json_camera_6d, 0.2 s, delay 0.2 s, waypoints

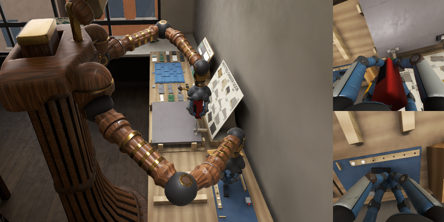R 308 345 1303, 1 82 57, 81 -34 48, 5, tips 0 -12 180, 10 0 181, 0 13 181, -9 0 181. L 182 5 1501, 0 82 57, -54 -48 69, 35, tips 0 29 176, 27 -2 177, -1 -26 176, -27 0 176. Base. Camera 1097, -1 -82 -57
{"right": {"position": [0.308, 0.345, 1.303], "rotation": [-0.585, -0.463, 0.666, 0.811, -0.339, 0.477], "gripper": 0.005, "thumb": [0.000, -0.012, 0.180], "index": [0.010, 0.000, 0.181], "middle": [0.000, 0.013, 0.181], "ring": [-0.009, 0.000, 0.181]}, "left": {"position": [0.182, 0.005, 1.501], "rotation": [-0.842, 0.310, -0.442, -0.539, -0.482, 0.690], "gripper": 0.035, "thumb": [0.000, 0.029, 0.176], "index": [0.027, -0.002, 0.177], "middle": [-0.001, -0.026, 0.176], "ring": [-0.027, 0.000, 0.176]}, "base": [0.000, 0.000, 0.000]}

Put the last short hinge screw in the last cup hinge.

{"right": {"position": [0.309, 0.344, 1.304], "rotation": [-0.575, -0.464, 0.674, 0.818, -0.335, 0.467], "gripper": 0.000, "thumb": [0.000, -0.005, 0.177], "index": [0.001, 0.000, 0.176], "middle": [0.001, 0.004, 0.176], "ring": [-0.001, 0.000, 0.177]}, "left": {"position": [0.182, 0.007, 1.502], "rotation": [-0.842, 0.316, -0.438, -0.540, -0.482, 0.690], "gripper": 0.021, "thumb": [-0.001, 0.009, 0.164], "index": [-0.002, -0.006, 0.158], "middle": [0.000, 0.010, 0.150], "ring": [0.007, -0.005, 0.154]}, "base": [0.000, 0.000, 0.001]}
